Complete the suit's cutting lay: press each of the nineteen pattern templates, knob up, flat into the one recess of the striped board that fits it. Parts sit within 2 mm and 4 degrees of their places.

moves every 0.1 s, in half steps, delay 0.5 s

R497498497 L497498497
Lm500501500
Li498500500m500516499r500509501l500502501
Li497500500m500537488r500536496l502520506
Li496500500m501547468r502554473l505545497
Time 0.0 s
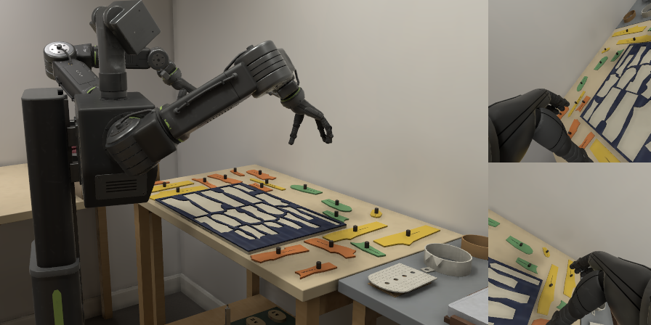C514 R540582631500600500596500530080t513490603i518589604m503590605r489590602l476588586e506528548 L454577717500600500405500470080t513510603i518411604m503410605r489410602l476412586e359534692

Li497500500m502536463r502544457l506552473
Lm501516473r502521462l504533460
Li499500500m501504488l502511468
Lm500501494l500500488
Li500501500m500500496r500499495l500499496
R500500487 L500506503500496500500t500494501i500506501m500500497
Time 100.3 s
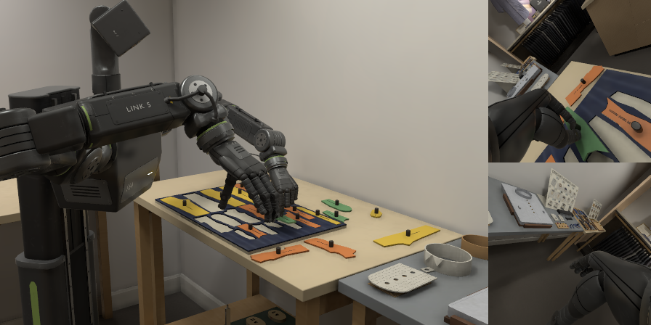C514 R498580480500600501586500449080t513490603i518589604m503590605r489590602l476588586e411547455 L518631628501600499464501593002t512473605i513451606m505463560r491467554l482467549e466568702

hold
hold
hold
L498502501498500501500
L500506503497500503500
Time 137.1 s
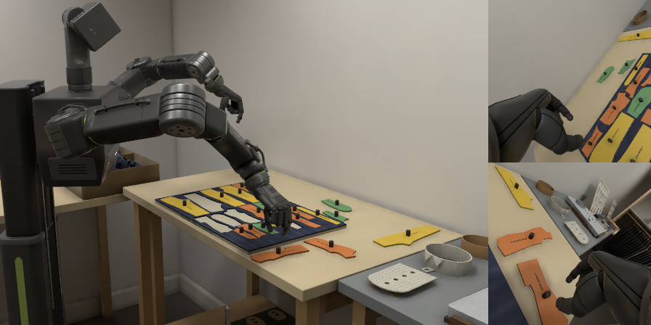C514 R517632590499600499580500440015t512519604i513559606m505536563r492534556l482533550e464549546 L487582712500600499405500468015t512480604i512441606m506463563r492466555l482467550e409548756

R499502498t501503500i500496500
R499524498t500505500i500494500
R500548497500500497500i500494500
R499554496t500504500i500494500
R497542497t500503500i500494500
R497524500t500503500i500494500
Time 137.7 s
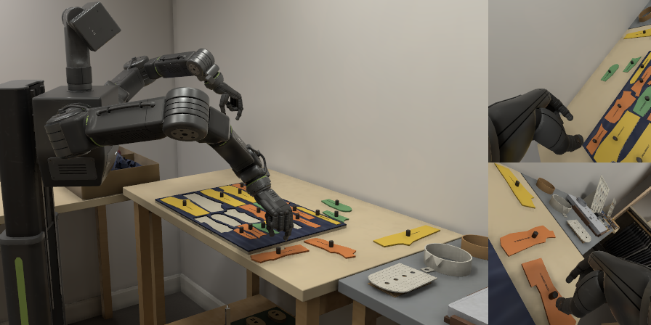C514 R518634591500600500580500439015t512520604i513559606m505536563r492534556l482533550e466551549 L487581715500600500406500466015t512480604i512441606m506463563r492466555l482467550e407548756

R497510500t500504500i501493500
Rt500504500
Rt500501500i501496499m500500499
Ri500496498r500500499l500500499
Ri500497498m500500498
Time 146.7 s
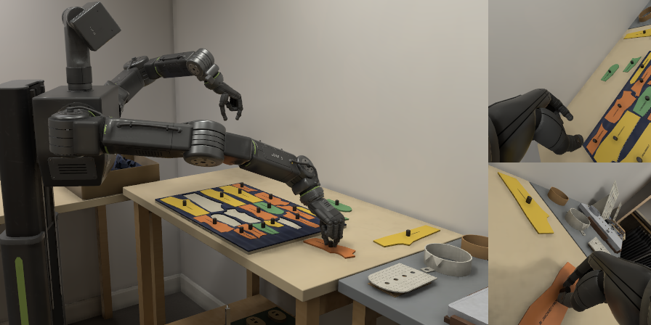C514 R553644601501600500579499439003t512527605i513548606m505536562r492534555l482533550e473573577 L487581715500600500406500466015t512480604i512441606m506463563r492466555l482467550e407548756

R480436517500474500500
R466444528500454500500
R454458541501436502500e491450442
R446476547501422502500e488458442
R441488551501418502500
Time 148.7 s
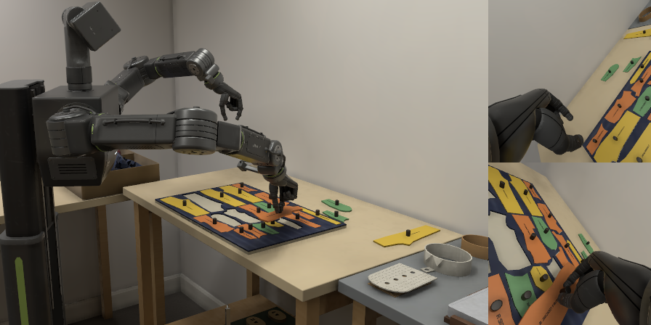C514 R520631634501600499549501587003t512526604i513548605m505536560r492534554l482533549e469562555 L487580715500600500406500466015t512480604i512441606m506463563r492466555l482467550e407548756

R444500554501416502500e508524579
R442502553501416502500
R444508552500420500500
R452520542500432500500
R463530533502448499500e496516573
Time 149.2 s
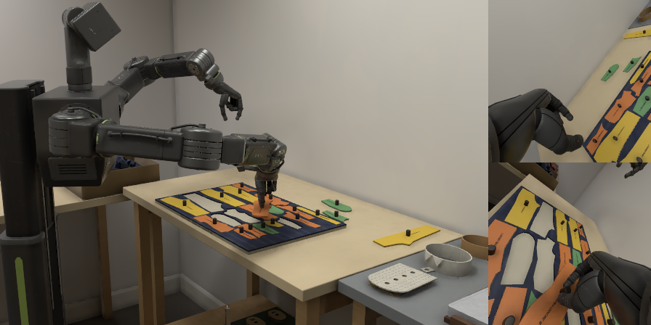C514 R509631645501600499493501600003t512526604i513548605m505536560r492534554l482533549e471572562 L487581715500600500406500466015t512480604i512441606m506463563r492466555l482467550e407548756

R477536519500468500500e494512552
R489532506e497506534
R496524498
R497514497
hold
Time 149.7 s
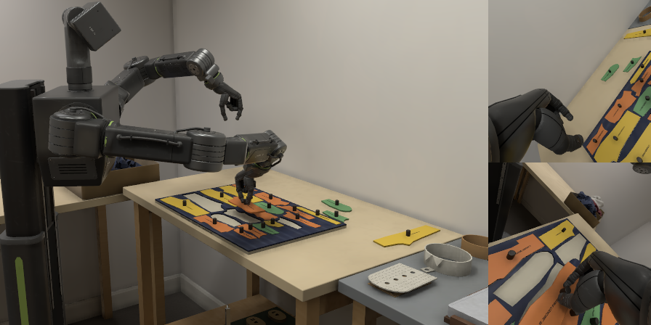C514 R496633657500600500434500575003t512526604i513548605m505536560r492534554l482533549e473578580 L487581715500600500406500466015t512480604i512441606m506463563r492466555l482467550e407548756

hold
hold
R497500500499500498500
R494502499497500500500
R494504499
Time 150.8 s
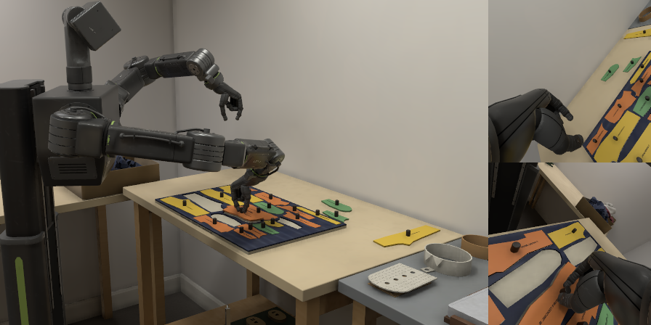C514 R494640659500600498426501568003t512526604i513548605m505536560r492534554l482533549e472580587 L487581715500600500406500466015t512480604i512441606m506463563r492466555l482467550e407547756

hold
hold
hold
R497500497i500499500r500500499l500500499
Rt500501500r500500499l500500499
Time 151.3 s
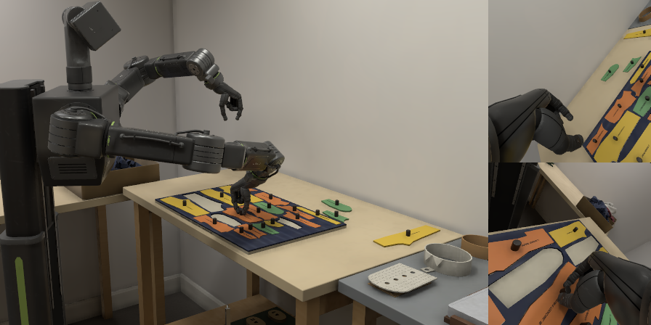C514 R494642659500600498426501568003t512526604i513548605m505536560r492534554l482533549e471581588 L487581715500600500406500466015t512480604i512441606m506463563r492466555l482467550e407547756

R497498497t500499500i500501500r500500501l500500501
R497496497t500498500i500502500r500500501l500500501
R497486497t500498500i500503500
R499472498t500497500i499503500
R499446498t500494500i499508500m500500501
R497426497503500500500i499509500e507460486
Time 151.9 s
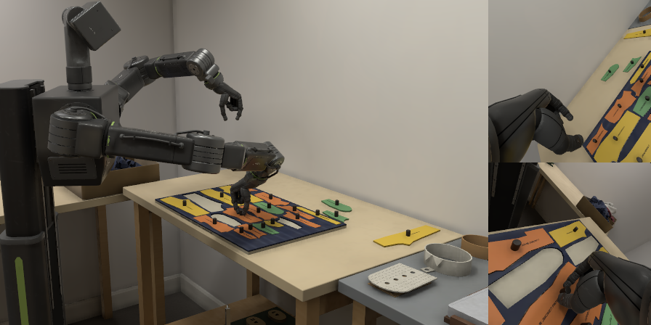C514 R494642659500600498426501568003t512526604i513547605m505536560r492534554l482533548e471581588 L487581715500600500406500466015t512480604i512441606m506463563r492466555l482467550e407547756

R497428497t501498500m500500501r500500501e505460488
R497446497503500500500i500504500m500500501
R497470497i500502500l501500501
hold
hold
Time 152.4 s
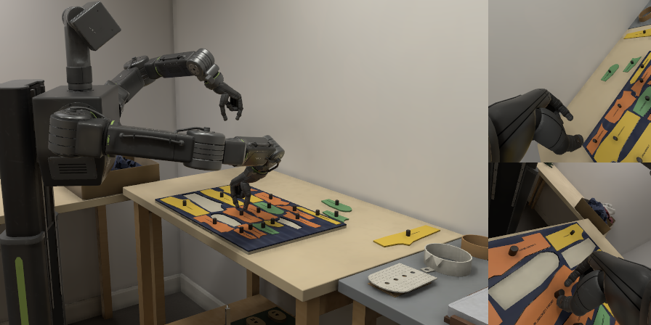C514 R494636659500600498426501568011t512521604i513553605m505536561r492534555l482533549e472579587 L487581715500600500406500466015t512480604i512441606m506463563r492466555l482467550e407547756

hold
B500500501
B502498507
B505494519
B509489534
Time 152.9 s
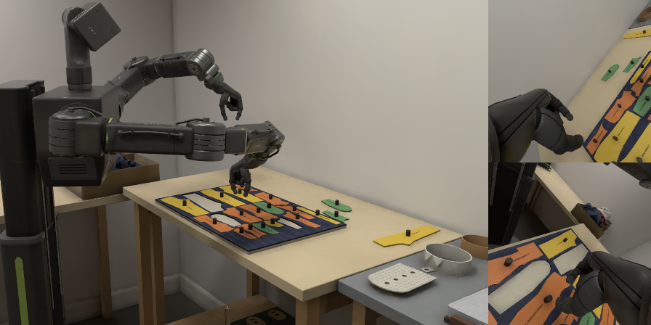C514 R494627659500600500427500568015t513520604i513559605m505536562r492534556l482533550e473573584 L487581715500600500406500466015t512480604i512441606m506463563r492466555l482467550e407548756

B513485546
B516482556
B518480564
B520478570
B520477573
B520478572
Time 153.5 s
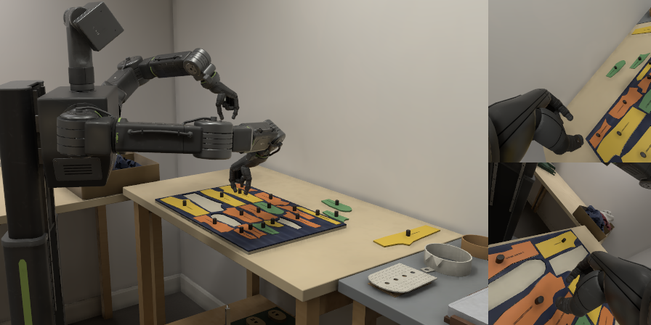C514 R494627664500600500423500564015t513520604i513559605m505536562r492534556l482533550e478573587 L484581719500600500408500461015t512480604i512441606m506463563r492466555l482467550e402547755

B519479568
B518481562
B515483553
B512487542
B508491530
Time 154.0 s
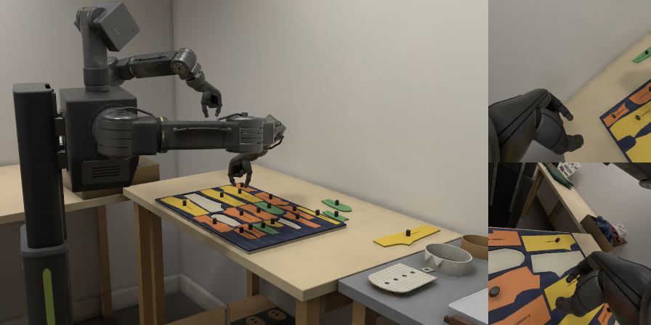C514 R493627683500600500408500540015t513520604i513559605m505536562r492534556l482533550e496573604 L468581734500600500422500437015t512480604i512441606m506463563r492466555l482467550e381548747

B504495516
hold
hold
hold
hold
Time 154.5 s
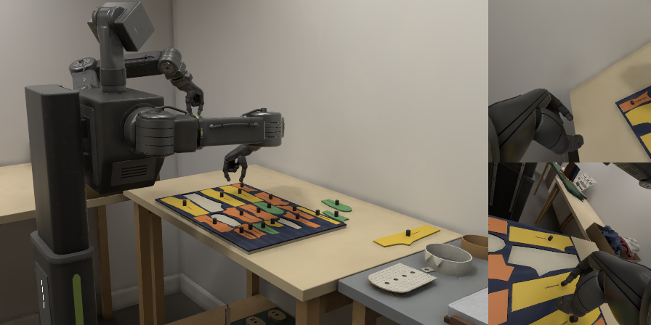C514 R489627698500600500402500520015t513520604i513559605m505536562r492534556l482533550e509573622 L454581742500600500437500423015t512480604i512441606m506463563r492466555l482467550e365548737

R515500487500510500500
R534500475500520500500
R560502456500536500500
R582502442500550500500
R600504430500562500500e552490390
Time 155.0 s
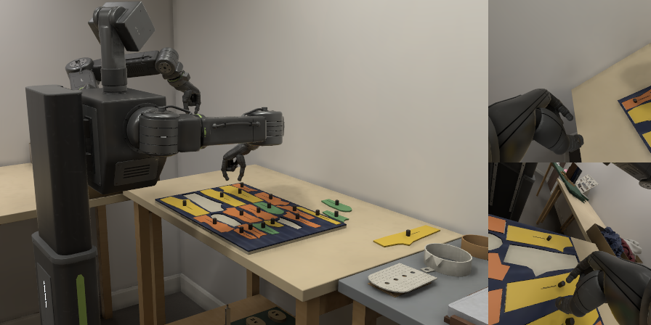C514 R488627699500600500402500519015t513520604i513559605m505536562r492534556l482533550e510573624 L453580743500600500438500422015t512480604i512441606m506463563r492466555l482467550e363548735

R611504424500568500500e546486386
R616506420501572502500e538486386
R617506419501572502500e528490386
R620506419500572500500e518488397
R620506419500572500500e511488403
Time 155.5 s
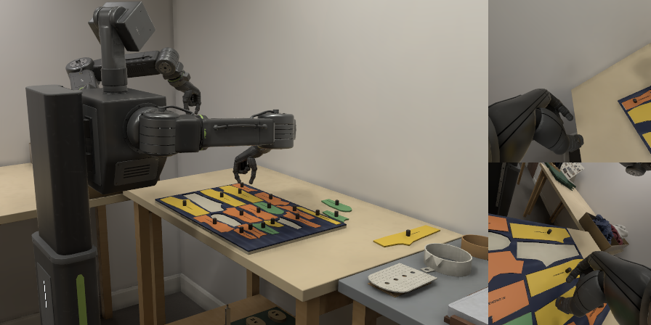C514 R500628692500600500409500542015t513520604i513559605m505536562r492534556l482533550e516573614 L453581743500600500438500422015t512480604i512441606m506463563r492466555l482467550e363548735

R620506419500574500500e505486412
R619506417500574500500
R617506419500572500500
R618506420499572498500
R618508420499572498500e494488455
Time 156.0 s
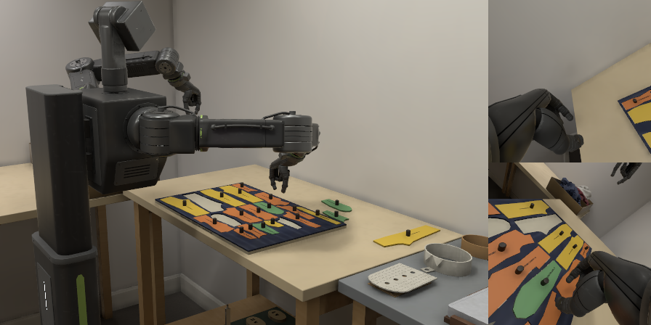C514 R523629676500600500440500580015t513520604i513559605m505536562r492534556l482533550e525570588 L453581743500600500438500422015t512480604i512441606m506463563r492466555l482467550e363548735

R618508420499574498500e493482464
R618508420499574498500e495486475
R618508420499574498500e498490488
R618508420500572497500e500494497
R620508422500572497500e500494510
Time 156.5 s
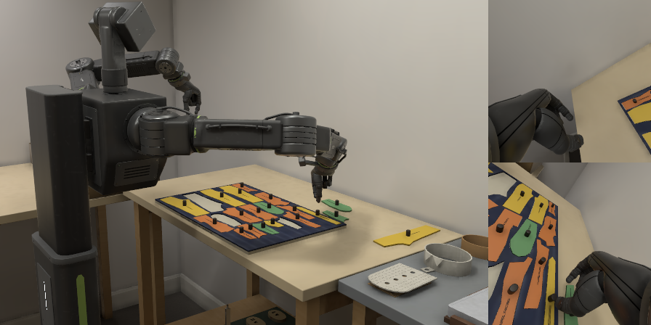C514 R553631657499600500499500600015t513520604i513559605m505536562r492534556l482533550e525567570 L453580743500600500438500422015t512480604i512441606m506463563r492466555l482467550e363548735

R618510420499574498500
R618510423499572498500
R608508429499566498500
R591510440497556497500
R564510458497542497500
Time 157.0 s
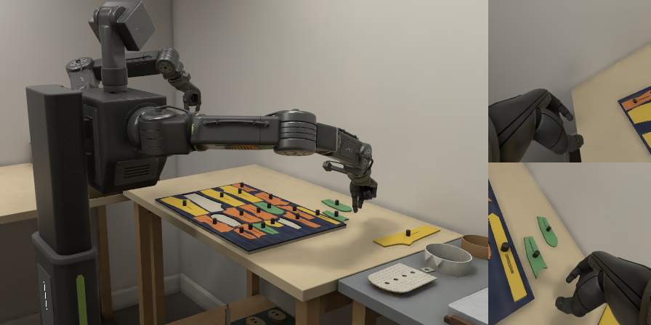C514 R580633639499600500553500585015t513520604i513559605m505536562r492534556l482533550e524565564 L453580743500600500438500422015t512480604i512441606m506463563r492466555l482467550e363547735

R538510474497526497500
R518506488
R505504496499504498500
hold
hold
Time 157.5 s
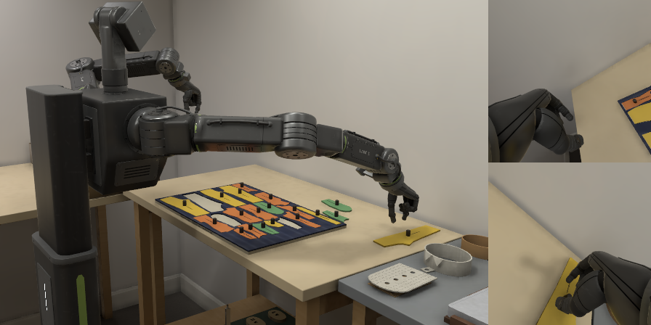C514 R604636623499600501587501549015t513520604i513559605m505536562r492534556l482533550e525567571 L453580743500600500438500422015t512480604i512441606m506463563r492466555l482467550e363548735

hold
hold
hold
R497498503
hold
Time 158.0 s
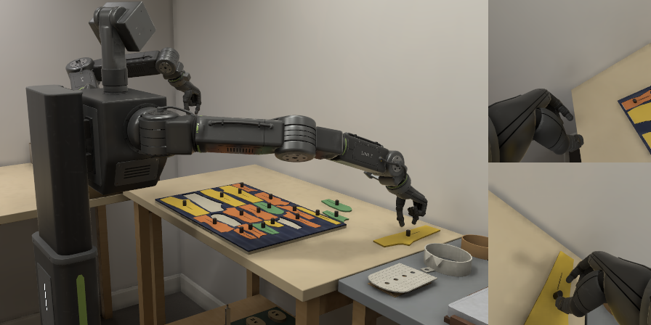C514 R607637621500600500591500542015t513520604i513559605m505536562r492534556l482533550e525570575 L453580743500600500438500422015t512480604i512441606m506463563r492466555l482467550e363548735

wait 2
R498514494t500503500i500498500
R500528490t500505500i500496500
R500534490i500496500
R501530494t500504500i500495500
R497520497t499504500i500495500
Rt499504500i500495500
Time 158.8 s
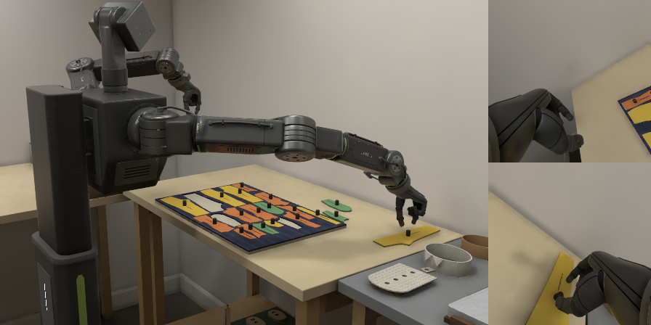C514 R607637622500600500591500542015t513520604i513559605m505536562r492534556l482533550e525570575 L453580743500600500438500422015t512480604i512441606m506463563r492466555l482467550e363548735

Rt500504500i501495500
Rt500504500i500495500
Rt500501500
Rt500501499i500498499r500500499l500500499
Rm500500499
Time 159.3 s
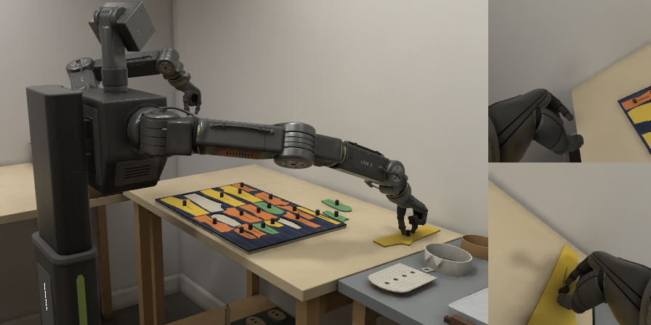C514 R608643620500600500591500542007t513526604i513553605m505536562r492534556l482533550e525574576 L453580743500600500438500422015t512480604i512441606m506463563r492466555l482467550e363548735

R497496500t500502499r500500498
R497482500m500500498l500500499
R493466501e502474493
R478448508500494500500
R454436520500488500500
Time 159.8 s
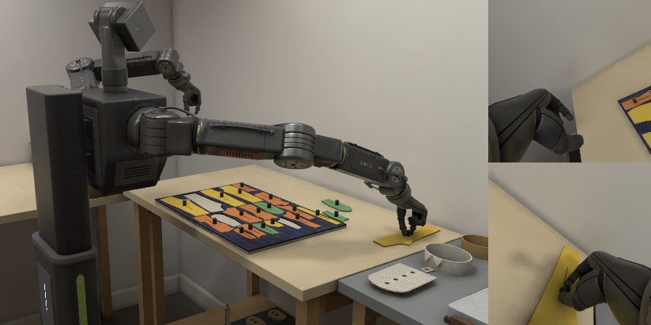C514 R608644620500600500591500542003t512528605i513550606m505536562r492534555l482533550e525575576 L453580743500600500438500422015t512480604i512441606m506463563r492466555l482467550e363548735

R420444538500476500500
R388458553500468500500e490464435
R369476564500462500500
R363484567501458502500
R361492568501458502500
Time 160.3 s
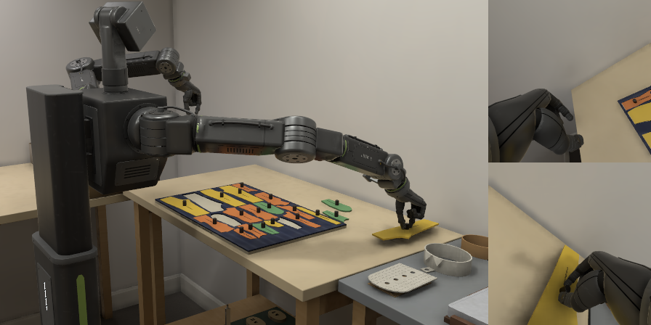C514 R607639621500600500590500543003t512528604i513550605m505537560r492533554l482533549e525570574 L453580743500600500438500422015t512480604i512441606m506463563r492466555l482467550e363548735

R361496568501458502500
R361498568501458502500t501502500e499490498
R361498568500456503500e502488512
R360498569500456503500e504488520
R360498569500458503500e507494533
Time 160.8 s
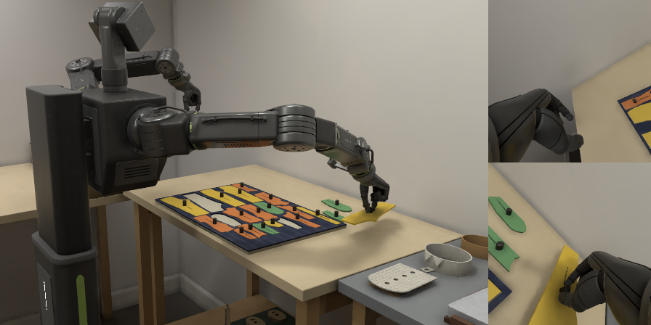C514 R581631634501600500576500565003t512528604i513550605m505537560r492533554l482533549e523561561 L453580743500600500438500422015t512480604i512441606m506463563r492466555l482467550e363548735

R361498568501458502500t500502499e508496540
R361498568501458502500e508496548
R361498568501458502500e509498558
R361498568501458502500e508500569
R361500568500458503500e505496579
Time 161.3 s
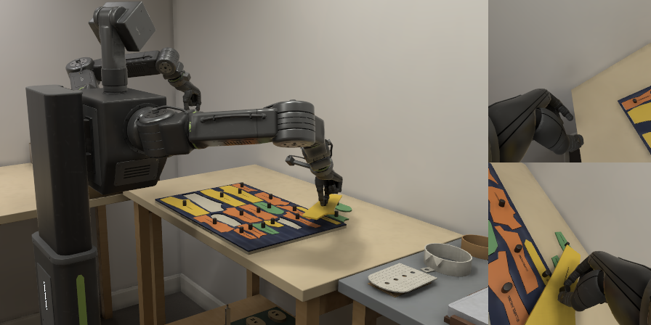C514 R551631649501600500551500586003t513528605i513550605m505537560r492533554l482533549e523559561 L453580743500600500438500422015t512480604i512441606m506463563r492466555l482467550e363548735

R361500568500458503500
R363498567501458502500
R363498567501458502500
R363498567501458502500e486500605
R363498567501458502500e478500609
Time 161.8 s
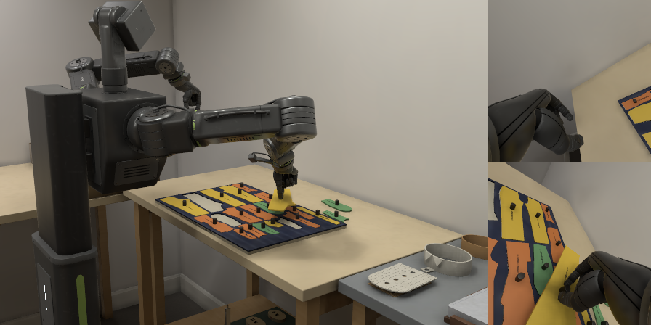C514 R521630665501600500522500598003t513528604i513550605m505537560r492533554l482533549e524558571 L453580743500600500438500422015t512480604i512441606m506463563r492466555l482467550e363547735

R365500565501458502500e468502615
R369506564501460502500e461508613
R387518555501466502500e463516596
R411530543503472500500e466526578
R447536523t499502500
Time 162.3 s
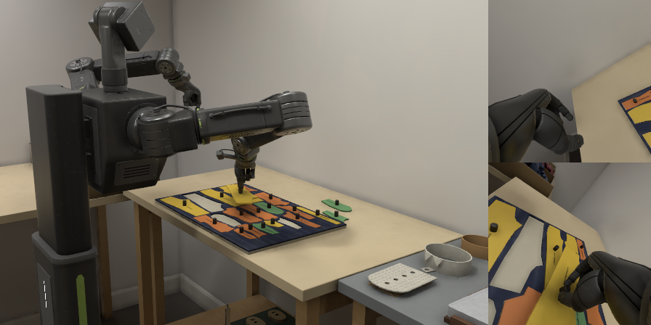C514 R494630679500600500493501600003t513528604i513550605m505537560r492533554l482533549e524558592 L453580743500600500438500422015t512480604i512441606m506463563r492466555l482467550e363548735

R476534509
R494524499501498502500
R499514498
hold
hold
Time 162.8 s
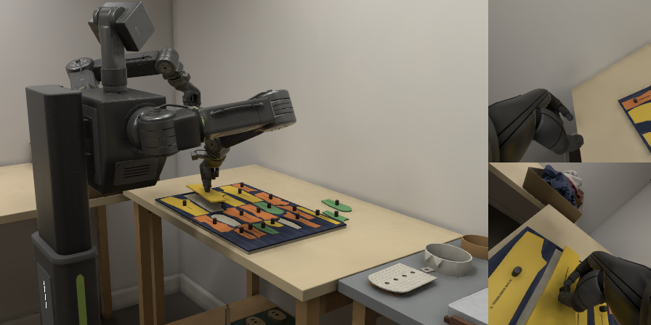C514 R466634693500600500464500593003t513528604i513550605m505537560r492533554l482533549e516560614 L453581743500600500438500422015t512480604i512441606m506463563r492466555l482467550e363547735

hold
hold
hold
hold
hold
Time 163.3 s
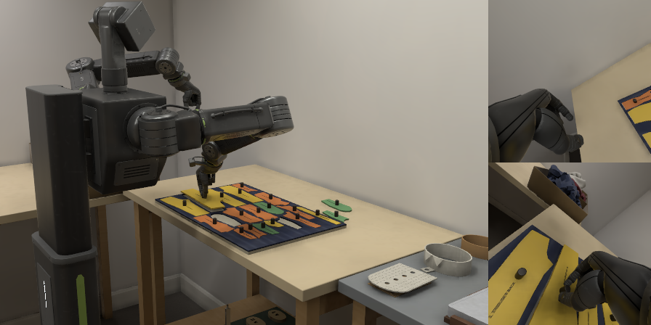C514 R464639694500600500462500593003t512528605i513550605m505537560r492533554l482533549e515564617 L453581743500600500438500422015t512480604i512441606m506463563r492466555l482467550e363547735

R501500494
hold
hold
hold
hold
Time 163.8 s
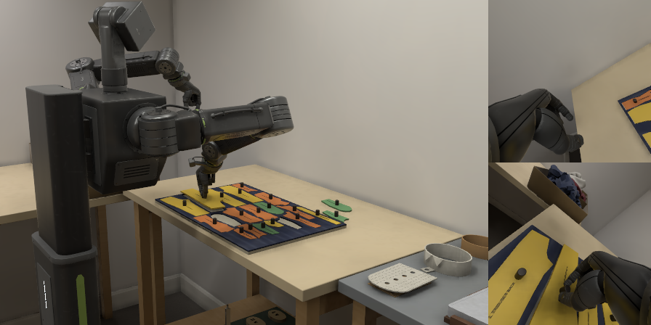C514 R464639694500600500462500593003t512528605i513550605m505537560r492533554l482533549e515564617 L453581743500600500438500422015t512480604i512441606m506463563r492466555l482467550e363547735

R502500496500504497500
R503500495499508496500
R502500493
R501502494
hold
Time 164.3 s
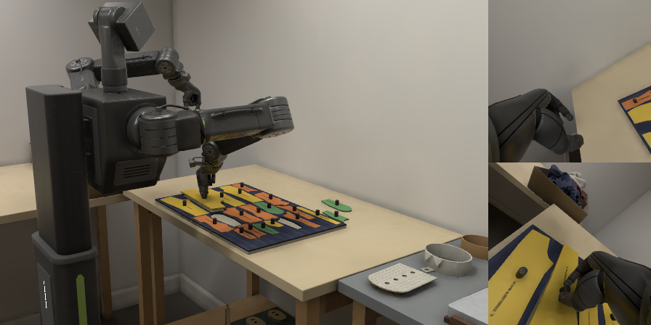C514 R464639693500600500462500593003t512528605i513550605m505537560r492533554l482533549e515565617 L453581743500600500438500422015t512480604i512441606m506463563r492466555l482467550e363547735

R500504497
R500504497
R500506497
R500508497t501502500
R499510498
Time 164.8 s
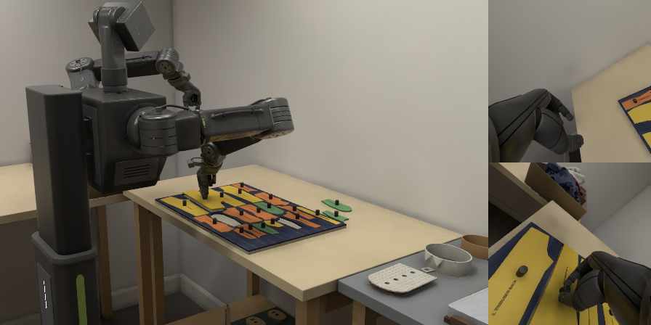C514 R465639693501600500466501594003t512528605i513550605m505537560r492533554l482533549e515565617 L453581743500600500438500422015t512480604i512441606m506463563r492466555l482467550e363547735

hold
hold
R499500496
hold
hold
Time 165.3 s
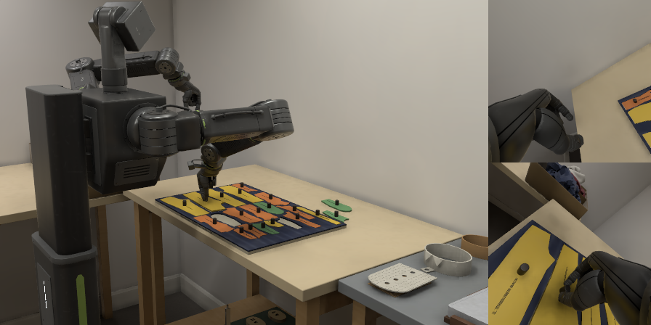C514 R465641693501600499466501594003t512528605i513550605m505537560r492533554l482533549e515566617 L453581743500600500438500422015t512480604i512441606m506463563r492466555l482467550e363547735

Ri500499500
R500498497t500501500
Rt500499500i500501500
R499496498t500498500i500501500
R499484498t500497500i500502500
R502470496500502500500t500497500i499503500
R522460489500514500500t500494500i499506500m500500501
R546456483500532500500t500493500i499507500r500500501l500500501
R576466473500552500500t500495500i500506500m500500502e528488443
R600478464503568500500i500503500e529498435
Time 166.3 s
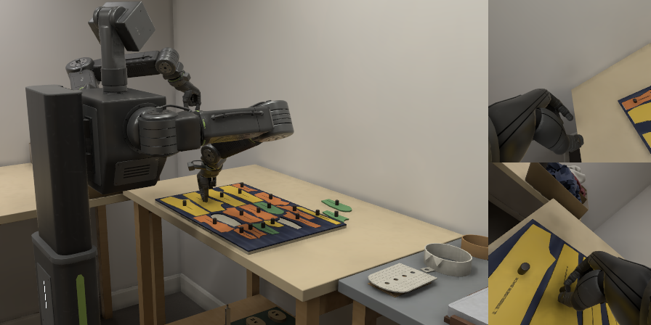C514 R465641693501600499466501594004t512527605i513551605m505536560r492533554l482533549e515567617 L453581743500600500438500422015t512480604i512441606m506463563r492466555l482467550e363547735

R615490460503578500500r500500501
R619496459502582499500
R619498459500582500500
R619500459500582500500
R620500460499582498500e508510465
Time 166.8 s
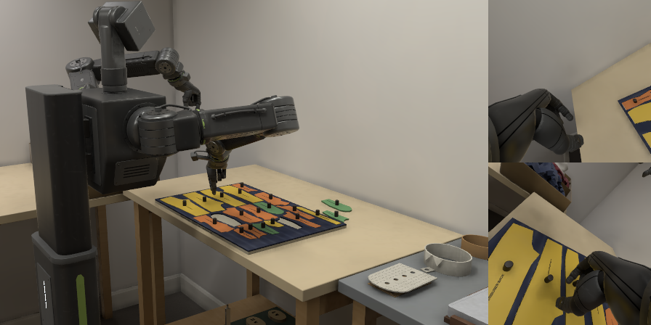C514 R474634690501600499487501599015t512520605i513559605m505536562r492533554l482533549e518563611 L453580743500600500438500422015t512480604i512441606m506463563r492466555l482467550e363547735

R620500460500582497500e505504475
R620500460500582497500e505502478
R621500457500582500500e501492492
R619500459500582500500e498470504
R619500459499582498500e494452518
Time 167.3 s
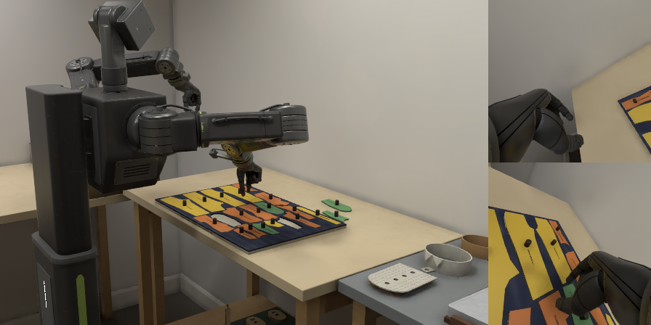C514 R501633681500600500547500588016t512519605i513559605m505536562r492533555l482533550e523566597 L453581743500600500438500422015t512480604i512441606m506463563r492466555l482467550e363547735

R619500459499582498500e492456528
R620498460499582498500e488460536
R622498459499584498500e488476539
R619498459500582497500e487488544
R607500463500574497500e489506543
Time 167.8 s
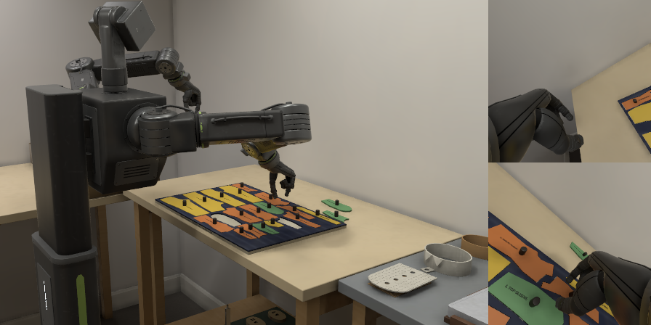C514 R528633673499600500590501544016t512519605i513559605m505536562r492533555l482533550e524565592 L453580743500600500438500422015t512480604i512441606m506463563r492466555l482467550e363547735

R591506469500562497500e490522542
R562514477499544498500
R537518485499526498500
R516516492
hold
